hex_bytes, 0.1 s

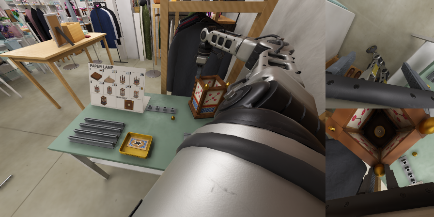R 219 323 610, 0 100 1, -44 1 -90, 23. L -410 242 -259, 0 100 0, -20 0 98, 110. Base. Head -50 45. Camera 574, 0 71 71, 100 0 0

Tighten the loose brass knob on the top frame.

800800800800800800FFF800800800800800800000800800800800800
